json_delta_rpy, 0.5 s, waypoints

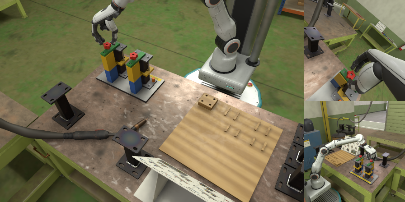R 563 -471 270, 2 1 -100, 29 -96 0, 41, tips 21 35 176, 34 98 178, 9 98 178, -14 57 94, -30 56 85. Base. Camera 1283 312 981, -53 -39 -76, -54 84 -5

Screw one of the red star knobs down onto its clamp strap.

{"arm": {"position": {"x": -33.4, "y": 122.4, "z": 35.2}, "rotation": {"roll": 1.2, "pitch": 2.1, "yaw": 33.3}, "thumb": {"thumb_x": -0.2, "thumb_y": -0.1, "thumb_z": 0.0}, "index": {"index_x": 0.1, "index_y": 0.1, "index_z": 0.0}, "middle": {"middle_x": 0.0, "middle_y": 0.6, "middle_z": 0.0}, "ring": {"ring_x": -0.1, "ring_y": -0.5, "ring_z": -0.5}, "little": {"little_x": -0.2, "little_y": -0.1, "little_z": -0.3}}, "base": {"forward": 0.0, "left": -0.1, "turn_left": 0.0}}
